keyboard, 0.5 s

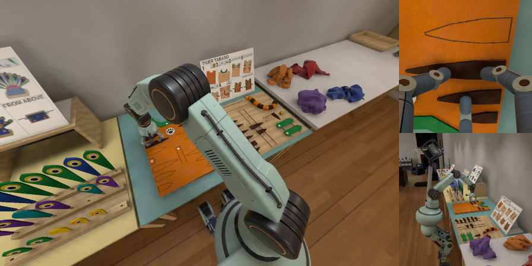R -264 649 403, -1 100 0, -100 -1 9, 46, tips 0 -31 146, 27 16 146, -27 16 146. Base. Head -28 55. Camera 692, 0 82 57, 100 0 0

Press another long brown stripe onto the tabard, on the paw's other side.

> d63 r36 w6 q6
